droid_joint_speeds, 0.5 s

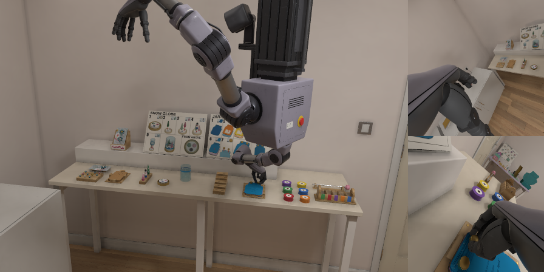R joints 10 11 65 -12 -104 140, 345 -452 893, 1 0 -100, -81 -58 0, 9, tips 15 35 124, 22 59 125, 5 59 125, -12 43 56, -28 40 51. L joints 25 136 69 -43 93 166, 293 483 1753, 0 0 -100, -100 0 0, 96, tips 15 12 123, 26 -105 124, 5 -106 125, -16 -106 122, -40 -102 103. Torso joints 754. Base. Camera -720 1244 1783, 64 -71 -29, -74 -67 2

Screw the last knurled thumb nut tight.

[0.07, 0.03, -0.08, 0.14, -0.07, 0.21, 0.89, -0.005, -0.028, 0.010, 0.002, 0.018, 0.006, 0.000, 0.015, 0.005, 0.000, 0.000, 0.000, 0.000, 0.000, 0.000, 0.00, 0.00, 0.00, 0.00, 0.00, 0.00, 0.00, 0.000, 0.000, 0.000, 0.000, 0.000, 0.000, 0.000, 0.000, 0.000, 0.000, 0.000, 0.000, 0.000, 0.000, 0.000, 0.000, 0.000, 0.000, 0.000]
